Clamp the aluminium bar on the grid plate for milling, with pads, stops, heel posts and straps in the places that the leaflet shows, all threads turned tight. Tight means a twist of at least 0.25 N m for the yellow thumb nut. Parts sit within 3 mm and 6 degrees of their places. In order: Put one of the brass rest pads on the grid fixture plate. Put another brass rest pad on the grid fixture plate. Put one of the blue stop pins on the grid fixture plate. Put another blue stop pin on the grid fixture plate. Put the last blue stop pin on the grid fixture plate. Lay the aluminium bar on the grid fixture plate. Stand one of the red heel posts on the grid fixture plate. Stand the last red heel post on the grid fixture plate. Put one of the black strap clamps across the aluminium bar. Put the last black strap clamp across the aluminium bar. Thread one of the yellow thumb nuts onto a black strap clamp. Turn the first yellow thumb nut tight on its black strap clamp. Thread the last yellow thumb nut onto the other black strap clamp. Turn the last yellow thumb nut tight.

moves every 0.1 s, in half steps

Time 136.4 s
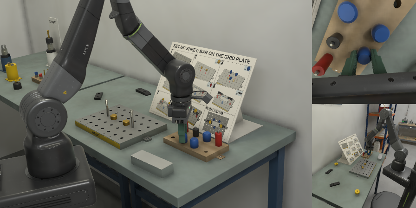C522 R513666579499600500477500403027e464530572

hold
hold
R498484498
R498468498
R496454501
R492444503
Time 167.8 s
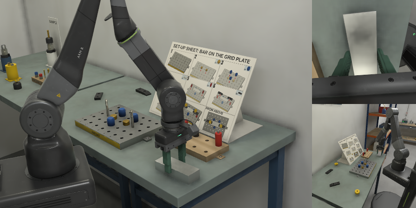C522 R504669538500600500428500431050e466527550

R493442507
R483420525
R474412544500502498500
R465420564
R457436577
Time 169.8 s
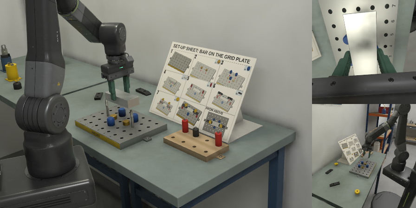C522 R460640619501600500424500435050e420515570

R471518553500502502500
R486512528
R495502509
hold
hold
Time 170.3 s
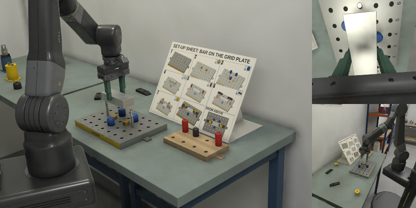C522 R455643629500600500423500436050e420517576

hold
hold
R502496498
R501496496
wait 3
R500506498
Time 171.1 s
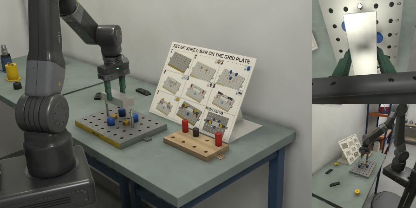C522 R455643629500600500423500436050e421517576

R500520498
R500532498
R500538498
R500538498
R499534496
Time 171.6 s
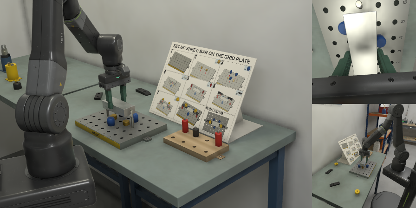C522 R455652629500600500423499436050e423520584

R501526496
R502518498
R500514498
R498512498
R500506498
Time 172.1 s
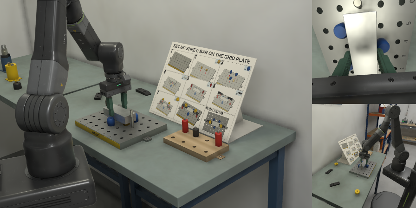C522 R455659629500600500423500436050e425522589

hold
hold
R499502496500500500511
hold
hold
hold
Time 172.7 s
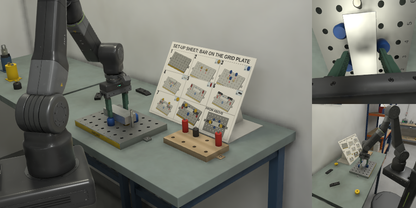C522 R455659629500600500423500436061e425522589

hold
R500498498
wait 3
R502470498500500500475
R509442495
R534432481
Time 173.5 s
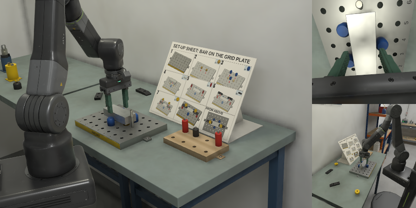C522 R456653628500600500423500436061e424520584

R560440469
R579456460
R589472456
R592484454
R594492454
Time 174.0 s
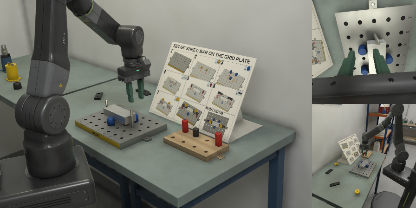C522 R474643619499600500423500436036e430518574

R594498454
R594500454
R594504454
R592510454
R590518454
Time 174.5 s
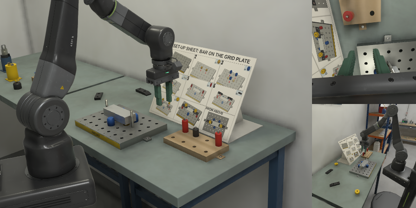C522 R502643606499600500423499436036e443521574

R585526457
R564536466
R539540478
R517526489
hold
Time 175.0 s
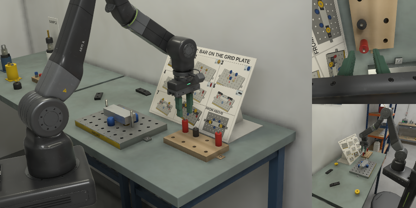C522 R516652599499600500423499436036e456527576

hold
hold
hold
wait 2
R496498501
hold
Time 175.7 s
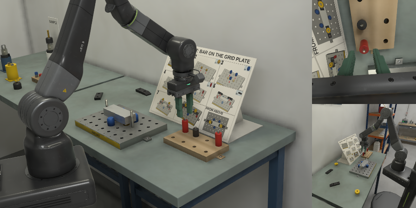C522 R516652599500600500423499436036e456527576

R498498498
hold
hold
R498522498
R498544498
R500550498
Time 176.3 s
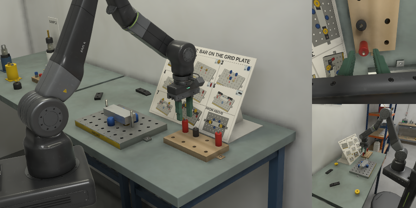C522 R516657599499600500423499436036e458529578

R500542498
R498524498
hold
hold
R498500498502498498464
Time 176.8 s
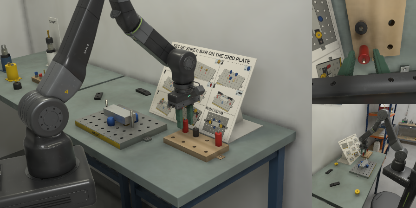C522 R516662599500600500423499436036e461531580

hold
R498498498500500500500
hold
R500498500
hold
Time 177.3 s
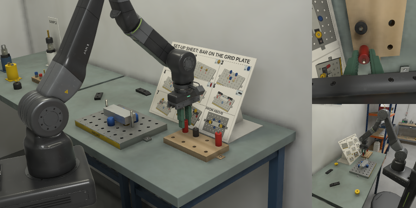C522 R516662599500600500424500436021e461531580

hold
hold
R498484498
R496468499
R490454499
R476450502
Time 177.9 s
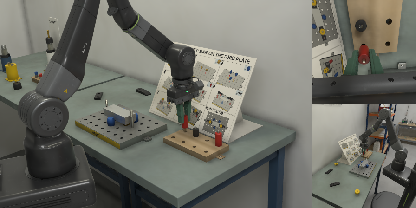C522 R515657599500600500424500436021e458529578

R444458506
R413470511
R397484511
R395494512
R395502514
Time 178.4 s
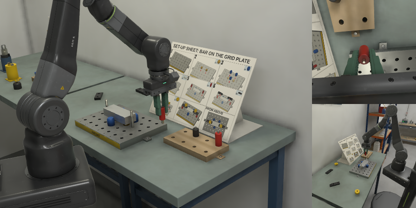C522 R497650601501600500424500436021e441520574

R399508513
R418518508
R444524504
R472518502
hold
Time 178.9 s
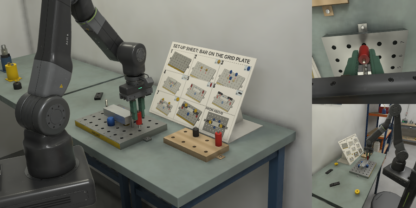C522 R475655604500600500424500435021e433519575

hold
hold
hold
R500508498
R500516498
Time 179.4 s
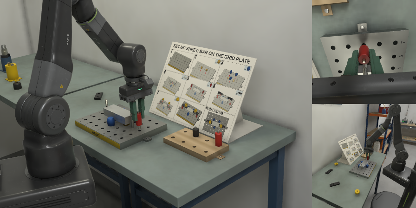C522 R475656604500600500424500436021e434519576

R500520500
R500518500
R500520498
R500518498
R500510498
